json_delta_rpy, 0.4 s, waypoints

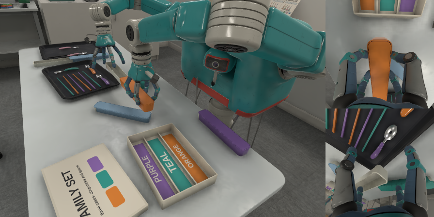R 408 -363 90, 1 26 -97, -100 0 -1, 126, tips 0 -70 124, 73 0 123, 0 70 124, -73 0 123. L 406 -25 98, -1 0 -100, 72 70 -1, 57, tips 0 35 123, 35 0 122, 0 -35 122, -35 0 122. Base. Camera 663 496 455, -45 -68 -57, -85 52 6

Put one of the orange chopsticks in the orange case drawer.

{"right": {"position": {"x": -0.6, "y": -4.9, "z": 16.5}, "grip": 0.88, "thumb": {"thumb_x": 0.0, "thumb_y": 10.3, "thumb_z": -1.6}, "index": {"index_x": -12.2, "index_y": 0.0, "index_z": 0.1}, "middle": {"middle_x": 0.0, "middle_y": -8.8, "middle_z": -2.0}, "ring": {"ring_x": 12.0, "ring_y": 0.0, "ring_z": 0.0}}, "left": {"position": {"x": 0.1, "y": -0.1, "z": 0.3}, "rotation": {"roll": -0.1, "pitch": 0.0, "yaw": 0.0}, "grip": 0.33, "thumb": {"thumb_x": 0.0, "thumb_y": -25.7, "thumb_z": -9.9}, "index": {"index_x": -37.7, "index_y": -2.0, "index_z": -18.9}, "middle": {"middle_x": 2.0, "middle_y": 37.0, "middle_z": -18.5}, "ring": {"ring_x": 37.8, "ring_y": -2.0, "ring_z": -18.0}}}
